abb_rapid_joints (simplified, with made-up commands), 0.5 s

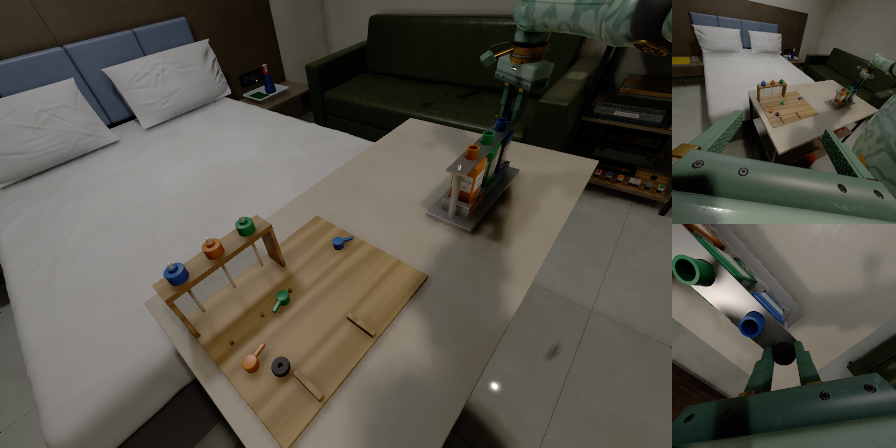R joints -51 50 83 38 92 -104 114, -117 -788 163, 0 0 -100, 17 -98 0, 29. L joints 38 51 -25 125 -93 69 -54, 395 108 425, 14 -93 -35, -99 -13 -6, 110. Torso joints 433. Base. Camera 350 -117 509, -1 -74 -67, -99 12 -12
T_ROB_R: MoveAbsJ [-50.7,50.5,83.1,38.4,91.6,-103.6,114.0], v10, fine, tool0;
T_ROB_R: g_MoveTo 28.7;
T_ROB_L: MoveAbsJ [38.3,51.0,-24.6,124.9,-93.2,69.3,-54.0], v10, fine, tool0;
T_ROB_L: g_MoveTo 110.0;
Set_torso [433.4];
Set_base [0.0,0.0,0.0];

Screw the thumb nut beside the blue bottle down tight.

T_ROB_R: MoveAbsJ [-51.0,50.1,82.8,39.3,91.6,-103.3,149.6], v10, fine, tool0;
T_ROB_R: g_MoveTo 43.7;
